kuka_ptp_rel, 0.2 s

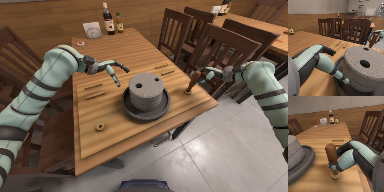R joints 50 58 -6 89 117 -76 45, 631 -250 107, -13 76 -64, 99 17 0, 22, tips 13 21 104, 17 55 106, 4 55 105. L joints 65 52 -20 105 100 -77 71, 600 92 153, -18 -67 -72, -97 26 0, 81, tips 13 11 103, 18 -89 104, 4 -90 105. Torso joints 93. Base. Head 0 31. Camera 264 0 442, 62 0 -78, 0 -100 0

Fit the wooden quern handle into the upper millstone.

R: PTP_REL {A1 2.05, A2 1.84, A3 -0.68, A4 1.73, A5 0.65, A6 -0.44, A7 3.62}
R: GRIP(7.2)
